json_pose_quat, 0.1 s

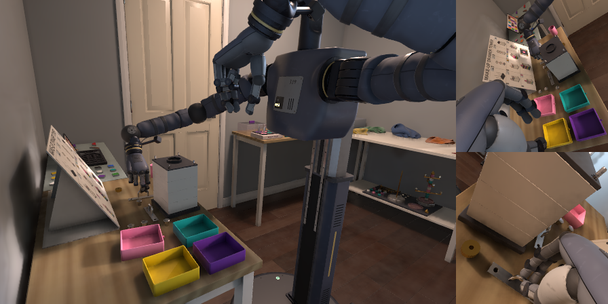R 556 -261 39, 0 0 -100, -10 99 0, 1, tips 15 38 124, 24 54 125, 6 53 125, -10 41 62, -21 40 56. L 420 249 397, 0 0 -100, -34 94 0, 26, tips 15 -26 124, 24 -67 125, 6 -67 125, -10 -40 66, -21 -39 60. Base. Camera 649 680 437, -41 -87 -26, -91 42 3
{"right": {"position": [0.556, -0.261, 0.039], "rotation": [0.001, -0.051, 0.999, 0.000], "gripper": 0.001, "thumb": [0.015, 0.038, 0.124], "index": [0.024, 0.054, 0.125], "middle": [0.006, 0.053, 0.125], "ring": [-0.010, 0.041, 0.062], "little": [-0.021, 0.040, 0.056]}, "left": {"position": [0.420, 0.249, 0.397], "rotation": [0.000, 0.174, -0.985, -0.001], "gripper": 0.026, "thumb": [0.015, -0.026, 0.124], "index": [0.024, -0.067, 0.125], "middle": [0.006, -0.067, 0.125], "ring": [-0.010, -0.040, 0.066], "little": [-0.021, -0.039, 0.060]}, "base": [0.000, 0.000, 0.000]}

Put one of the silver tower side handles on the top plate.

{"right": {"gripper": 0.000, "thumb": [0.017, 0.053, 0.118], "index": [0.022, 0.046, 0.122], "middle": [0.006, 0.046, 0.121], "ring": [-0.010, 0.041, 0.059], "little": [-0.020, 0.041, 0.054]}, "left": {"middle": [0.006, -0.068, 0.125], "ring": [-0.010, -0.041, 0.066]}}
